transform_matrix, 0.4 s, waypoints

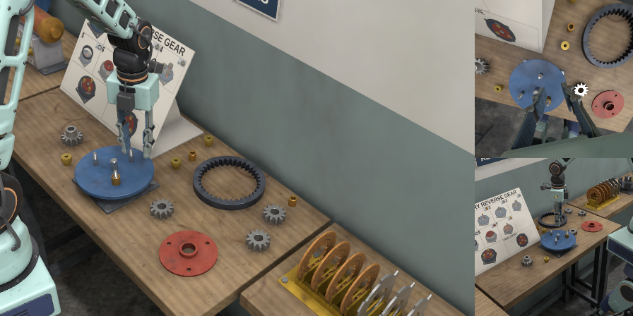R 400 205 127, 0 0 -100, 65 -76 0, 38. Base. Camera -28 -714 934, 48 61 -64, 82 -57 7
matrix: 0.756 0.655 0.000 0.400 0.655 -0.756 -0.004 0.205 -0.002 0.003 -1.000 0.127; gripper: 0.038
base: 0.000 0.000 0.000

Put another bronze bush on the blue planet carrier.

matrix: 0.954 0.299 0.000 0.539 0.299 -0.954 0.002 0.226 0.001 -0.001 -1.000 0.107
